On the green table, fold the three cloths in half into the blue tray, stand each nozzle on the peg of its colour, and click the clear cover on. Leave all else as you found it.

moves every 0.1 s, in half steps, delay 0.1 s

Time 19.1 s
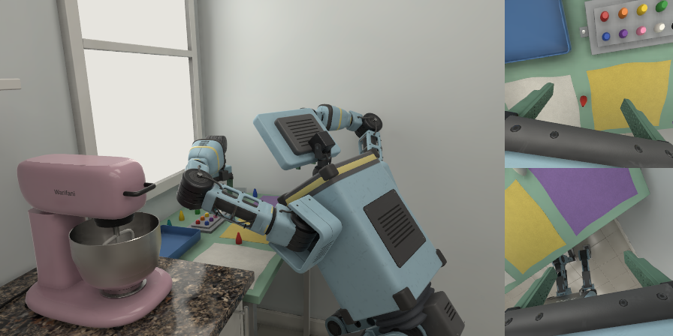C514 R554601640500600500565500576110e626563662 L462619586500600500565500576110e453585512

hold
R500496500e504488492 L500496500e497506502
R502484499e511466477 L502482499e491514509
R500468497e515446470 L502468499e490510514
R502456499e514436468 L502456499501500502500e494500516
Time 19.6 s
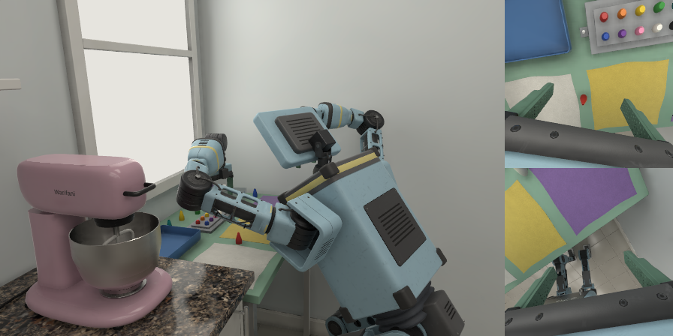C514 R554598640500600500565500576110e627559660 L462616585500600500565500576110e453586513

R502448499501500502500e511434467 L501448502e498492518
R500448500e509440471 L501448502e500486517
R500454500e505448479 L500456500e502482513
R500460500e503452483 L500462500e503478508
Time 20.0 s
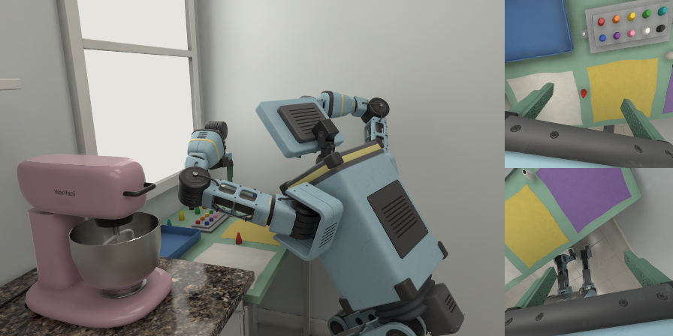C514 R554588640499600501565500576110e630545653 L462606585499600501565500576110e452584517

R500462500e502454486 L500462500e503472505
R500462500e502454486 L500460500e504466502
R500462500e502454486 L500462500e504462499
R498462501e501454487 L498462501e506460498
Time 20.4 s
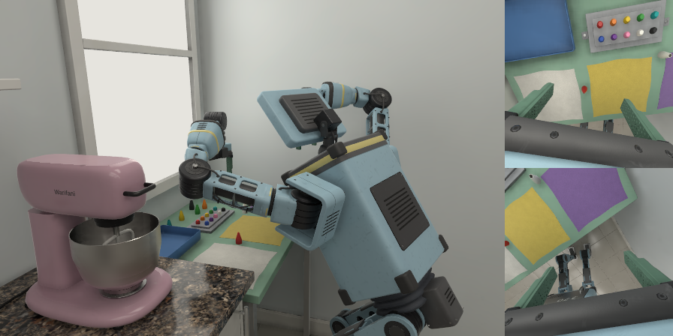C514 R554579640499600501565500576110e630535650 L462598585499600501565500576110e453578518

R498462501e500454486 L498464501e504462499
R498470501499500498500e499456488 L500470500e504466499
R498484501e500464493 L500484500499500498500e502476496
L498498501
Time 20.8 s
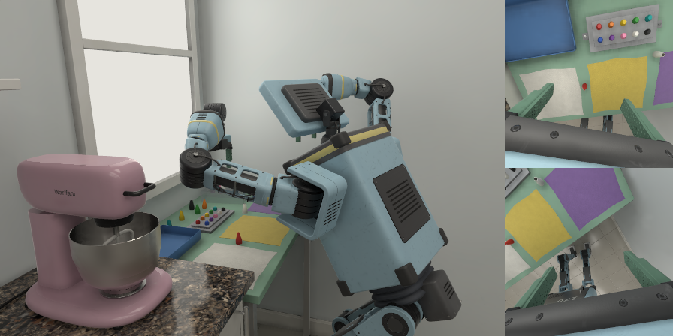C514 R554571640499600500566500576110e631525647 L462590585499600501565500576110e454570518

hold
hold
hold
hold
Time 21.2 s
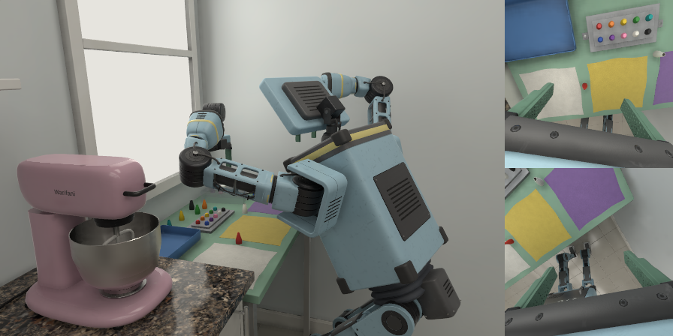C514 R554571640500600500566500575110e630523647 L461590586500600500565500576110e454569518

B500500498
B501502489
B501505477
B502507464
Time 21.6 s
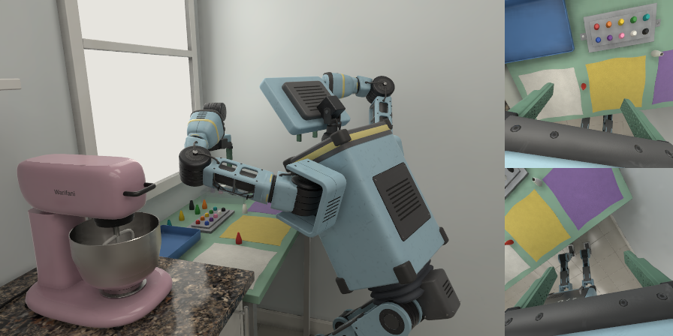C514 R556571641500600500567500574110e632523646 L462589588500600500567500574110e453569519

B503509453
B503511444
B504513436
R500500500 B504514430
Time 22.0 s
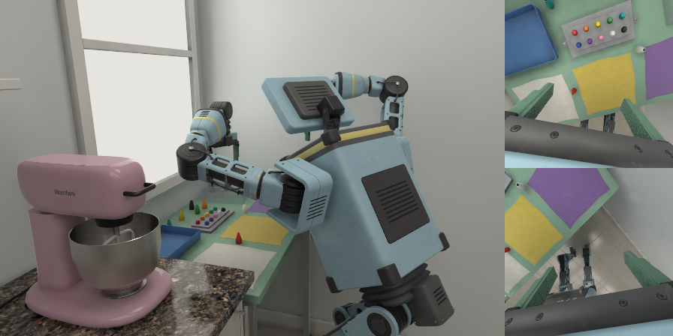C514 R566571642500600500576500565110e642523637 L466590602500600500576500565110e449569536

B504514426
B505514425
B505515426
B504514429
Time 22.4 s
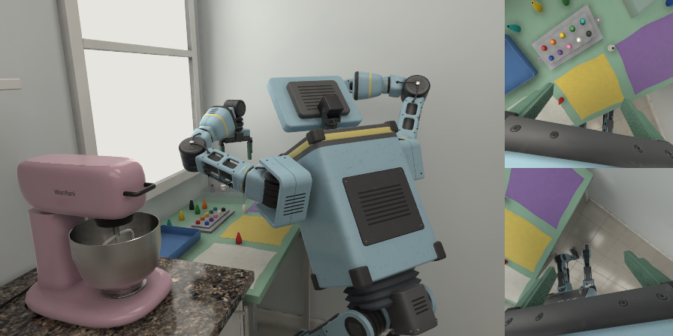C514 R586571641499600500590500544110e657523620 L480589627500600500590500544110e446569564

B504513434
B504511441
B503509451
L501500502 B502507462
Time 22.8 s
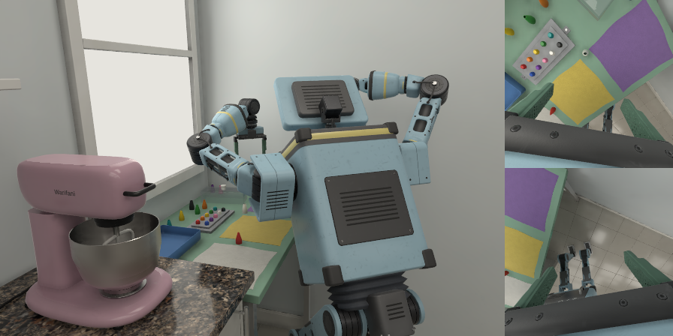C514 R601571637500600500597500526110e667523601 L494589644500600500597500526110e449569590

B501506473
B501503486
hold
hold
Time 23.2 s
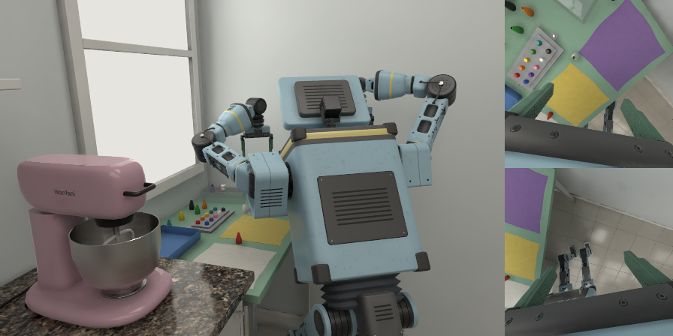C514 R606571635500600500598500519110e670523593 L499589649500600500598500519110e452569600

hold
hold
hold
hold
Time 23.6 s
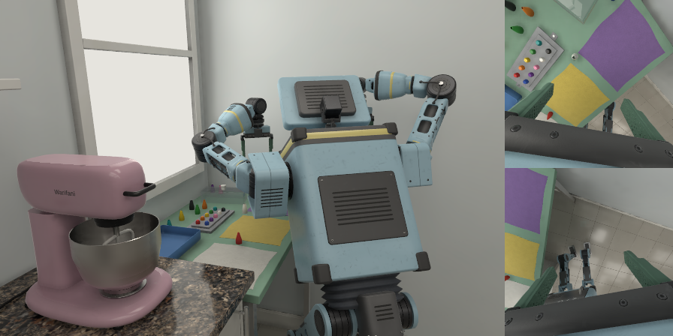C514 R606571635500600500598500519110e670523593 L499589649500600500598500519110e452569600

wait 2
R506500501
R517498503502498503500
R529498506503496505500e527510483
R540500508505496507500e533512474
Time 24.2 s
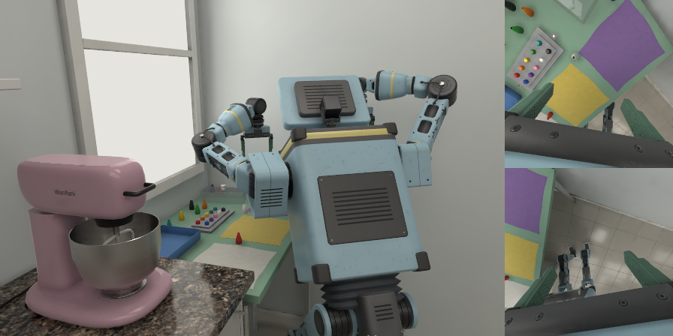C514 R607571635499600501598501520110e672524592 L499590649500600500598500519110e452569600

R549502507507494507500e543520471
R556504507509490509500e553528467
R561508506508488511500e559536465
R564516504509486513500e562546463
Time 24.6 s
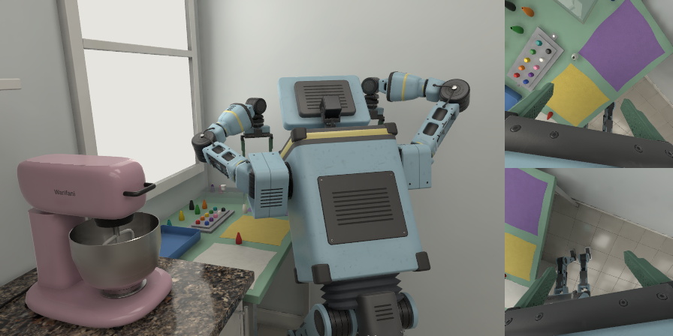C514 R618571637493600506597506525110e681528586 L499589649500600500598500519110e452569600

R564522504512482513500e563556465
R557528501512478513500e563566467
R549536500510472515500e560574474
R539544499512468516500e558584481
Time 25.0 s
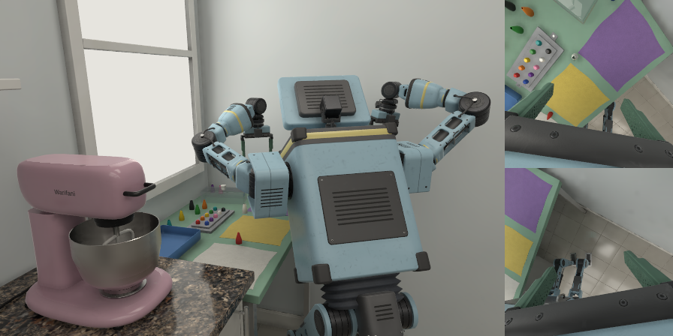C514 R631576638481597512591513539110e695540578 L499589649500600500598500519110e452569600

R524548500514466517500e551590488
R508552497517462517500e542596497
R490552497519456516500e533596508
R476550497519454516500e522594521
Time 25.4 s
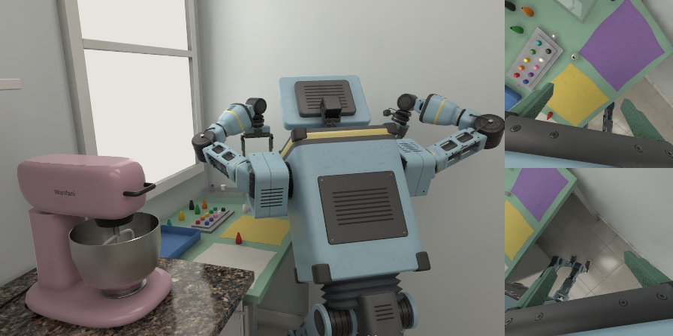C514 R637586637464592516575519563110e707561576 L500590649500600500598500519110e452569600

R462546498520452515500e514592530
R449542494524450513500e505586538
R441534490524450513500e497578541
R436526489525450511500e489570547 Le502498499
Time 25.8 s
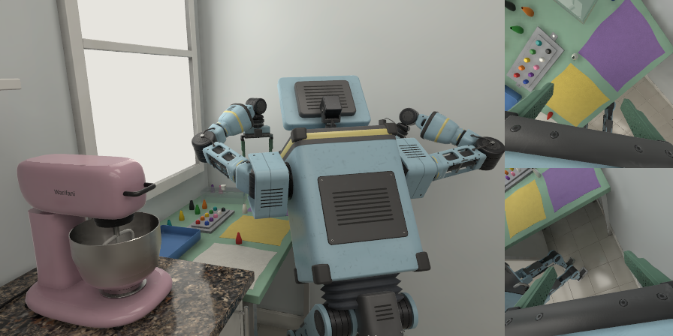C514 R629597637449585514545513589110e710581582 L499590649500600500598500519110e452569600

R435522488524452510500e482562554
R435514485524456510500e478554552
R438510483523460508500e480538544
R446508482522464507500e479526540
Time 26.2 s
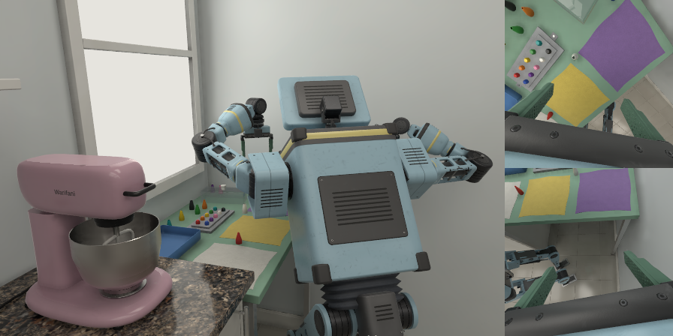C514 R617601634439579509513499599110e706595593 L499590649500600500598500519110e452569600

R456504483518470504500e481524536
R465502486513476505500e482522530
R473502490510482503500e488510521
R485502493507490503500e493508510
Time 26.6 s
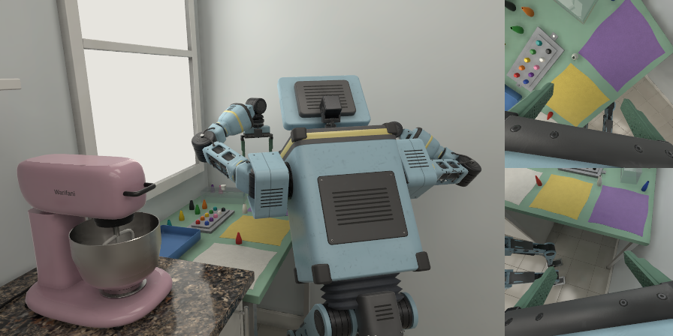C514 R605603630434575504486482597110e702601602 L499590649500600500598500519110e452569600

R493500497e497500502
Re498500501
R500498500
hold
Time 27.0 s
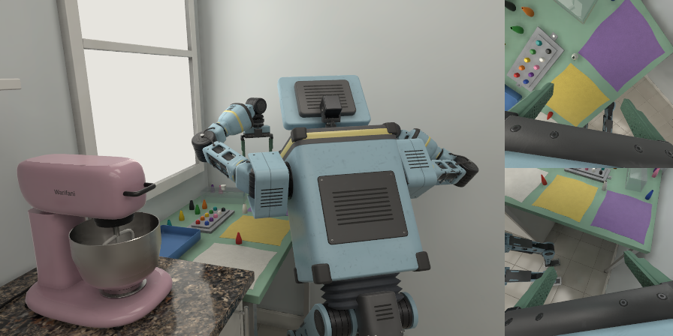C514 R602603629433574503481479596110e701601603 L499589649500600500598500519110e452568600

hold
R495504503499502498500 L500504503500498500500
R489508508499504496495 L500510507500494500495e499500498
R479516515497506492500 L500522514500490500500e499490496
R468524520495508489493 L501530519500484500491e499490496
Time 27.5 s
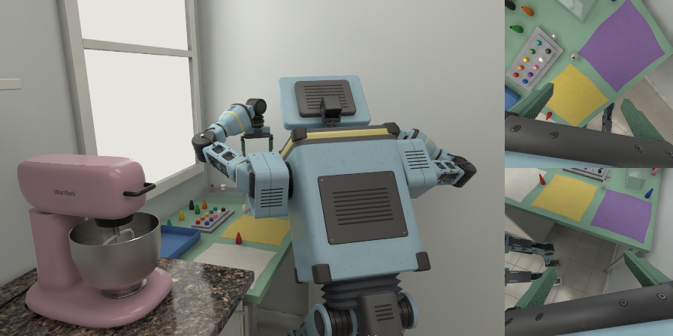C514 R601604630434575504483480596105e699603605 L499591650500600500598500521107e452569600

R455532527494512485500 L500540524500478500500e502492499
R447538533494516482494 L501550529500474500494e503494500
R442542536493518480500 L502556533500472500500e505508507
R441544537492520479493 L503558535502470499493e508520514
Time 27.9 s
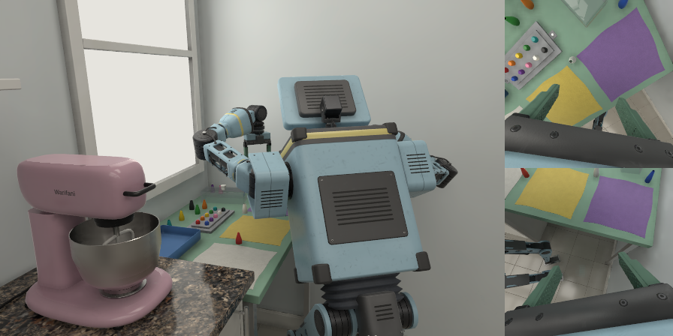C514 R594609635441581505488485598093e687607620 L500598654500600500594500534093e452566600

R439544539492520479500 L502558538502470499500e513520518
R439546539494518477494 L501558536500470500494
R439546539494518477500 L501560536500470500500
R437544540492520479493 L504558537503470500493
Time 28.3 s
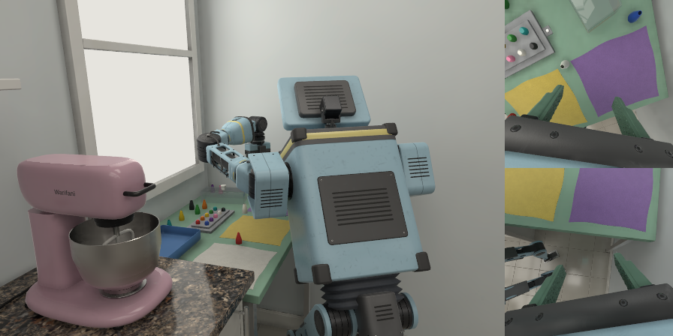C514 R579621645458591507502493600079e668610634 L500612663500600499582500557079e455571604

R438544537492520479500 L504560537502468499500
R440544536492518479494 L503558535500470500494
R440544536492518479500e419478524 L501558536500470500500
R441544537495520479494e421468520 L504558537502470499494
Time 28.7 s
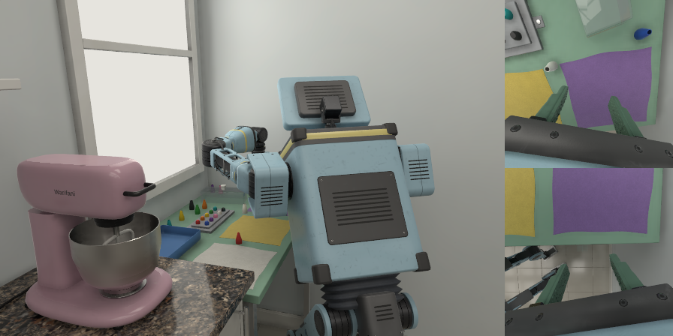C514 R565630653475597506516498599066e648610641 L501625671500600500567500575066e458577608

R441542537493518480500e416480513 L503556535503470500500
R443540533493516480496 L502554533501472502496
R452534529496516483500 L502546530500476500500
R460528523495514486500 L502540523500480500500
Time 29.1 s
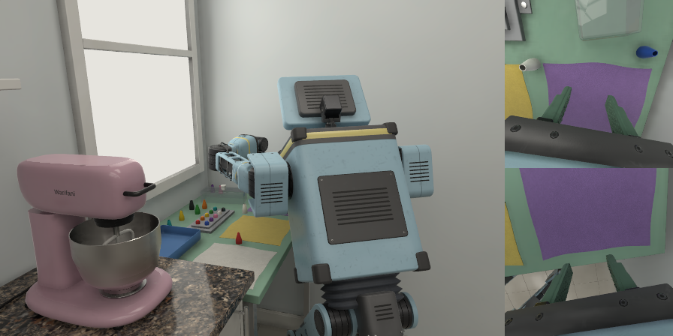C514 R554639660490599503527500596056e630605645 L501636678500600500550500586056e464583612

R471520518496510491500 L502528516500486500500
R481514511498506494500 L501518512503490500500
R489508505 L500508507
L501502502500498500500
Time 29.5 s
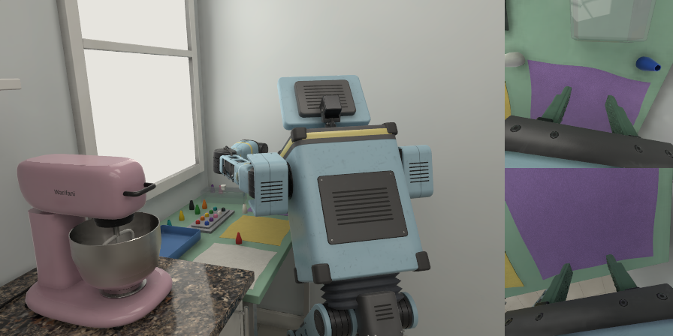C514 R545645665500600500537500593056e618604644 L502645683500600500537500593056e468587614

R500500500 L500500500
hold
hold
R500506500 L500506500
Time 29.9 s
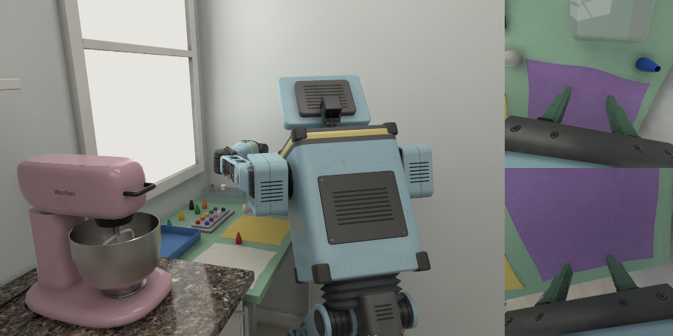C514 R545645666500600500537500593056e617604644 L502645683500600500536500593056e468587614

R503516500 L500516500
R506528501500498500500 L500528500500498500500
R507536503500496500500 L498538501
R505534504 L498536501500498500500
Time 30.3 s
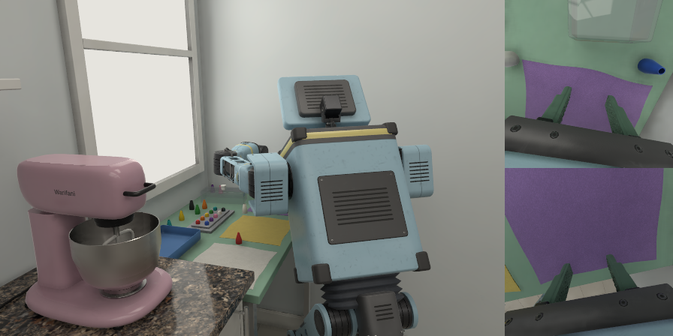C514 R546648666500600500536500593056e618606644 L501648683500600500536500593056e468589614

R504526502 L500526500e501506502
R503518500 L500520500
R501516502 L500516500
R498514501 L500514500
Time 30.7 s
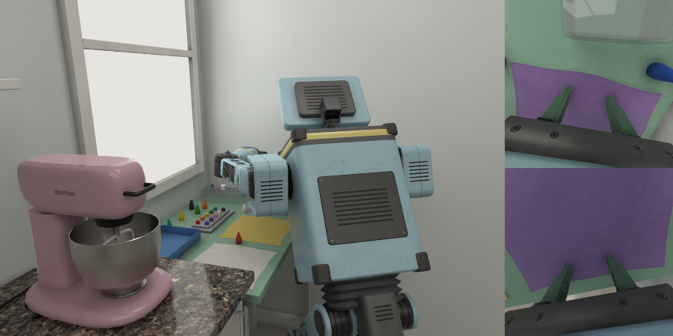C514 R547655666500600500535500594056e619610643 L501655683500600500535500594056e468592615

R499514498 L500514500
R502510499 L501510502
R502506499500500500497 L501504502500500500497
hold
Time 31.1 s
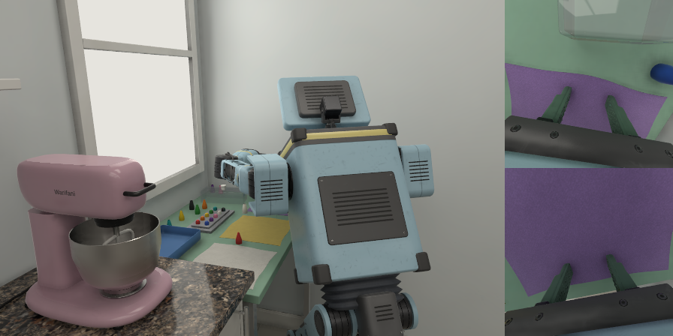C514 R546656666500600500535500594056e619611643 L501657683500600500535500594056e469593615

R500506500499500498490
L500504500
R501506502500500500509
hold
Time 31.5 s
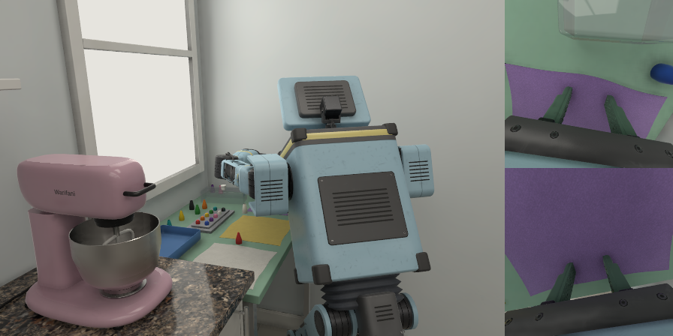C514 R546656666500600500535500594046e619611643 L501657683500600500535500594054e469593615

hold
R502506499500500500492 L501504502500500500493
hold
hold
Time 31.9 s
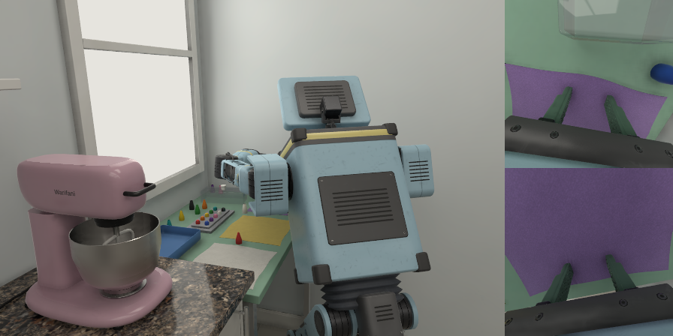C514 R546656666500600500535500594051e619611643 L501657683500600500535500594054e469593615

hold
R501506502499500498494 L500504500502500499493
hold
hold
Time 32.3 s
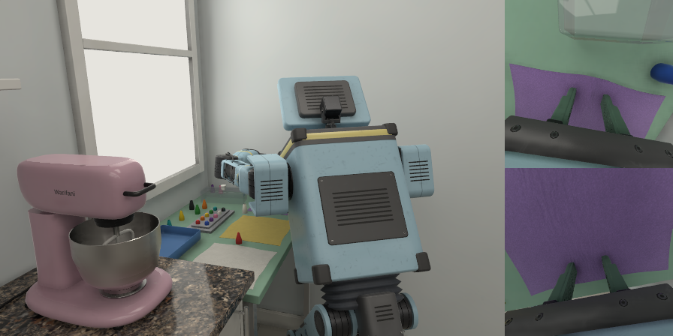C514 R546656666500600500535500594042e619611643 L501657683500600500535500594041e468593615

R501506502500500500493 L501504502500500500495
hold
hold
R500506500500500500494 L501504502500500500492
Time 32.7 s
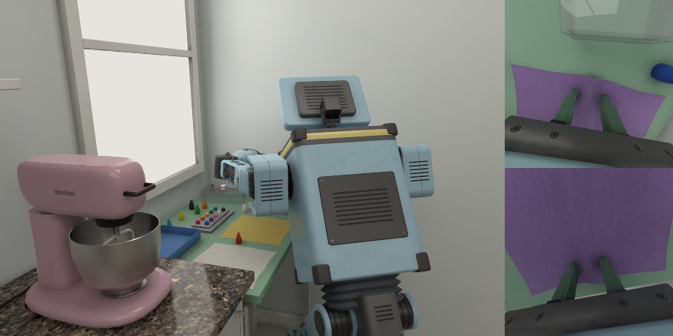C514 R546656666500600500535500594035e619611643 L501657683500600500535500594036e468593615

hold
hold
hold
R501506502500500500493 L500504503500500497495
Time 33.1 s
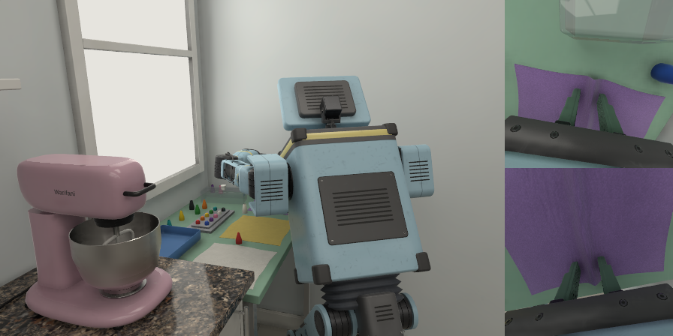C514 R546656666500600500535500594030e619611643 L501657683499600500535500594029e469593615

hold
L500504503500500500500
hold
hold
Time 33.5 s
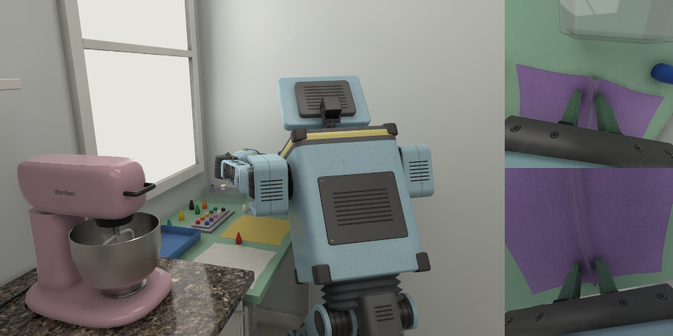C514 R546656666500600500535500594023e619611643 L501657683500600500535500594024e469593615

R501506502499500498493 L500504500500500500493
hold
hold
R502506499500500500494 L500504503500500500493
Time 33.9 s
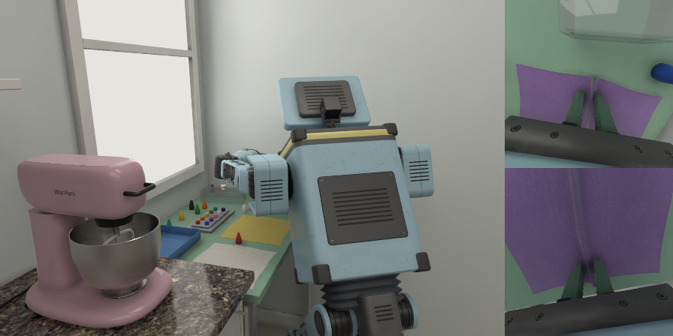C514 R546656666500600500535500594017e619611643 L501657683500600500535500594017e469593615

hold
L500504500
R501506502500500500494 L500504500500500500495
R501506502500500500494 L500504500500500500495
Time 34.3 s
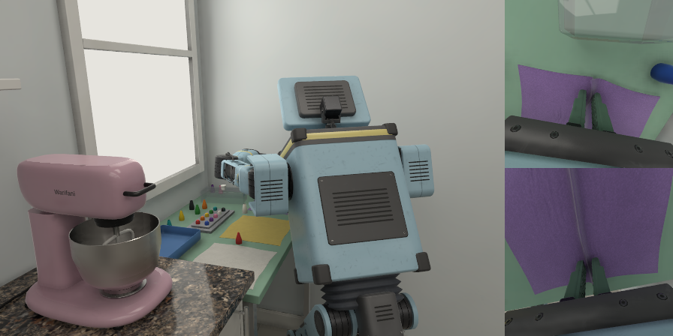C514 R546656666500600500535500594012e619611643 L501657683500600500535500594011e469593615

hold
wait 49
R500500500e503492500 L500498500
R500494500 L500492500
R501482502 L500482500
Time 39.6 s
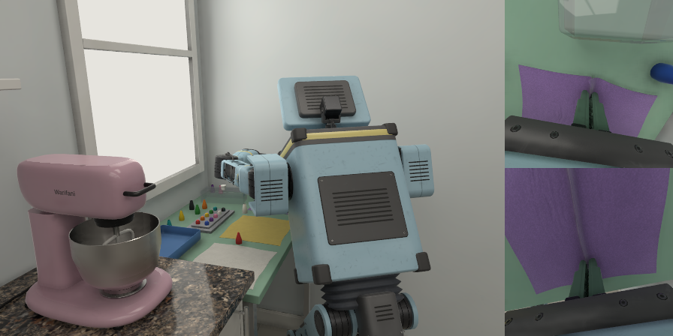C514 R546656666500600500535500594003e619610643 L501657683500600500535500594003e469593615

R502474499 L500472500
R500468500 L500468500
R500468500 L499470498
R500468500 L498470501
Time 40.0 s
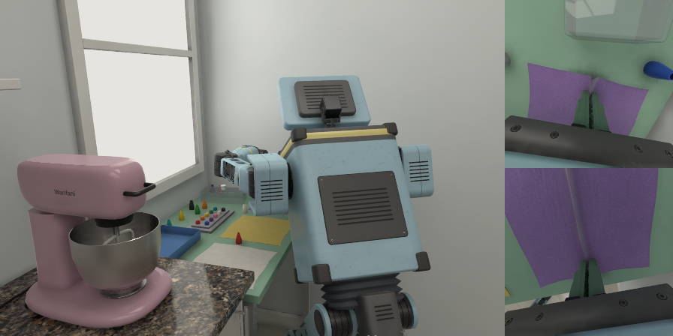C514 R547652666500600500535500594003e619608644 L502652683500600500535500594003e468590615

R500470500 L498468501
R500468500 L500468500
R500466500 L500468500
R500462500e499466506 L500462500
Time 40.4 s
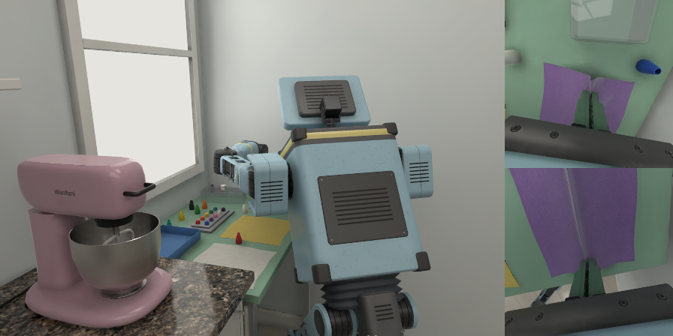C514 R547644666500600500535500594003e619604644 L501645683500600500535500594003e468587614

R500456500e500452507 L500456500
R501448502e499452506 L500448500
R500444500e498446504 L500444500
R500442500e501442502 L500442500
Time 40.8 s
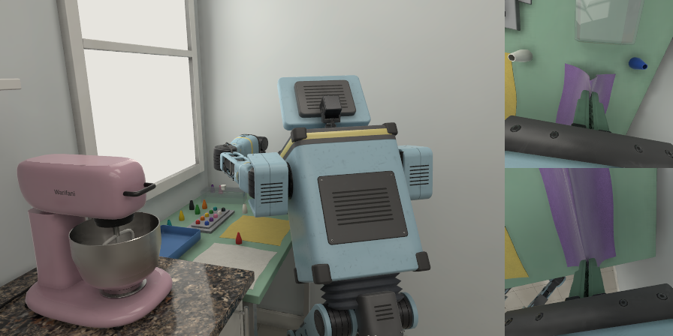C514 R547634666500600500535500594003e619596645 L501635683500600500535500594003e468582614

R500442500e500438500 L500442500
R500442500e496448498 L500442500
R500444500e495452496 L500444500
R500450500e497452495 L500448500
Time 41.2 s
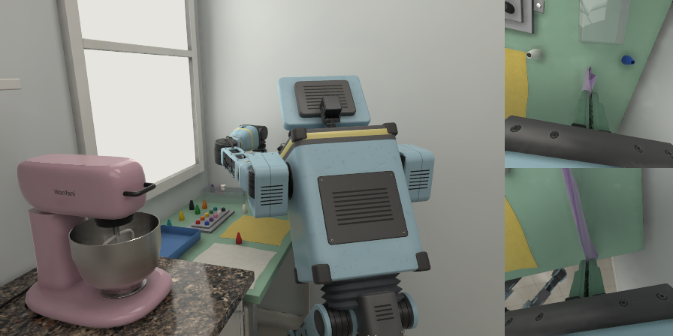C514 R547622666500600500535500594003e619583645 L501622683500600500535500594003e470576614

R501458502e497462495 L500458500
R500462500 L500462500
R500470500 L500470500
R500478500 L500480500
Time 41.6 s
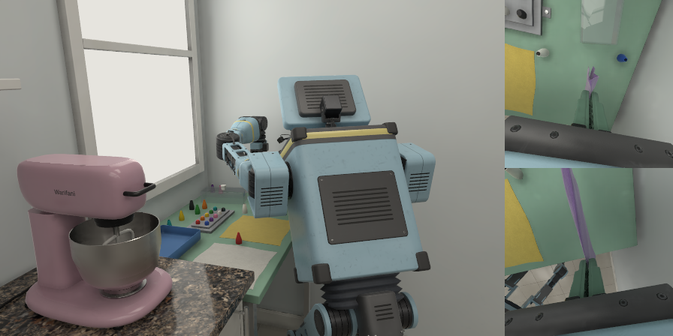C514 R547611666500600500535500594003e618575644 L501612683500600500535500594003e472571614

R500486500e498482497 L500486500
R500494500499500498500e499484496 L500494500e500494497
Le502490499
hold
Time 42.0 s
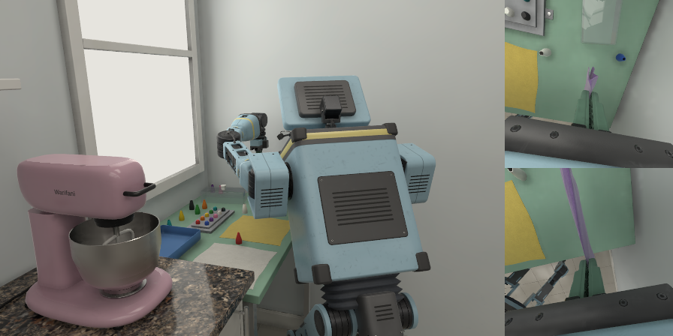C514 R547608666500600500535500594003e618572644 L501609683500600500535500594003e473569614

hold
hold
hold
hold
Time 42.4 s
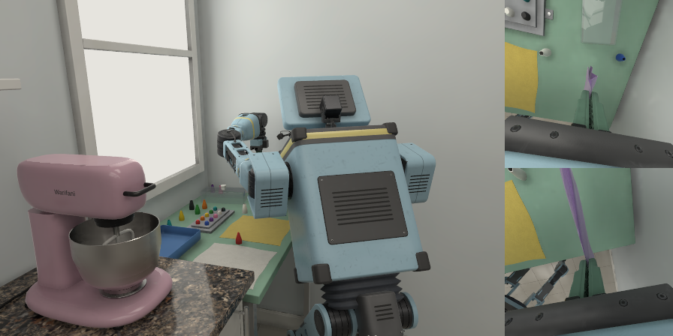C514 R546608666501600500535500594003e617571644 L501609683500600500535500594003e473569614

hold
hold
hold
hold
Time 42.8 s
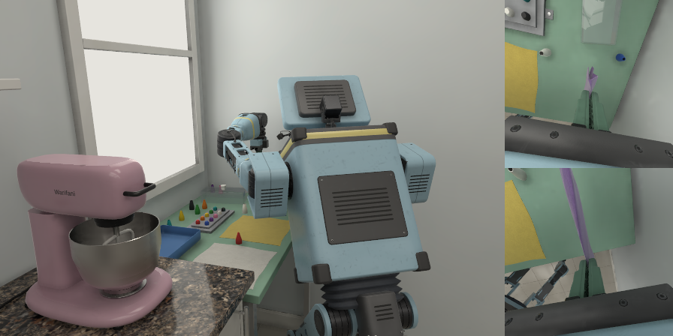C514 R546608666501600500535500594003e617571644 L501609683500600500535500594003e473569614

hold
hold
B500500503
B500500510
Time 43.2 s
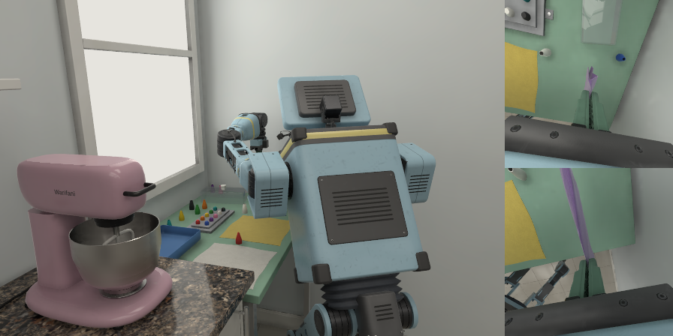C514 R546608666500600500534500594003e617571644 L501609683500600500535500594003e473569614

B500500520
L498500501 B499501529
B499501537
B499501545
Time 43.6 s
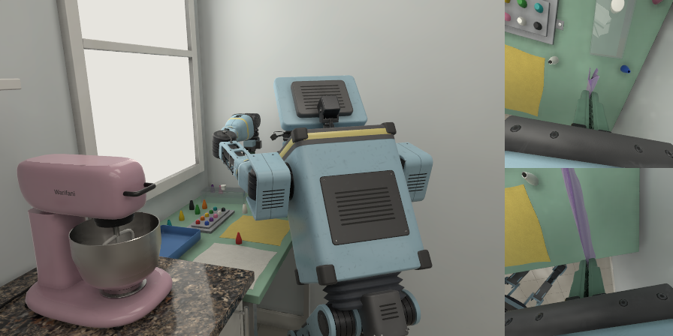C514 R537608664500600500528500596003e611571646 L491609678500600500528500596003e468569608

B500501553
B500501560
B499501566
B499501571
